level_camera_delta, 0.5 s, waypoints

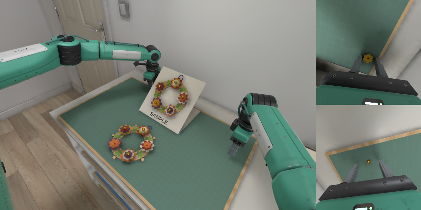R 306 525 371, 0 100 0, -69 0 -72, 64. L -27 541 781, -1 100 0, 47 0 88, 41. Base. Camera 574, 1 65 76, 100 -1 0

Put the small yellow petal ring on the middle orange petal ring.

R500500500500500500500 L500506500500501499500 B500500500
